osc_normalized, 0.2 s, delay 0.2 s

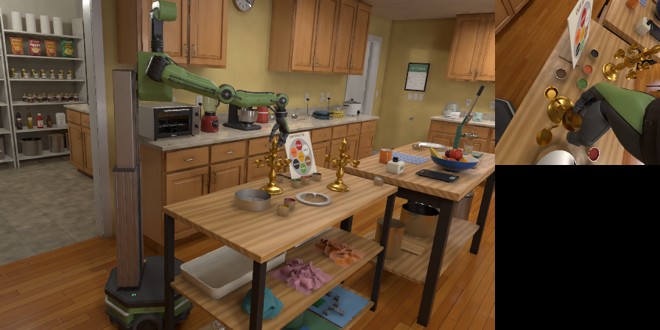R 660 -175 270, -47 -28 -84, 76 36 -54, 38, tips 15 20 124, 24 73 126, 6 74 126, -10 41 66. Base. Camera 219 -1988 640, 16 95 -26, 99 -15 5

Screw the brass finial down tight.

[-0.010, 0.003, -0.001, -0.023, 0.043, 0.648, 0.21, 0.000, 0.000, 0.000, 0.000, 0.000, 0.000, 0.000, 0.000, 0.000, 0.000, 0.000, 0.000, 0.000, 0.000, 0.000]
